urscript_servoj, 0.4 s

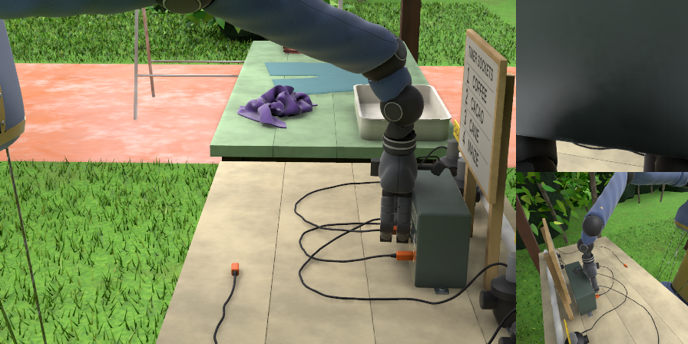R joints 97 -6 -126 57 -53 29 -116, 916 194 41, -3 16 -99, 13 -98 -16, 15, tips 0 -19 159, 15 18 160, -15 17 160. Torso joints 747. Camera 1083 -1346 664, -26 91 -31, 96 27 -1
servoj([1.6936, -0.1047, -2.1920, 1.0025, -0.9238, 0.5120, -2.0228])
rq_move(231)
set_thumb([0.000, -0.019, 0.159])
set_index([0.015, 0.018, 0.160])
set_middle([-0.015, 0.017, 0.160])
set_torso([0.747])

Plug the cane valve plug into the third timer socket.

servoj([1.7576, -0.0067, -2.1413, 1.2269, -0.8992, 0.3727, -1.9662])
rq_move(191)
set_thumb([0.000, -0.031, 0.158])
set_index([0.015, 0.029, 0.160])
set_middle([-0.015, 0.029, 0.160])
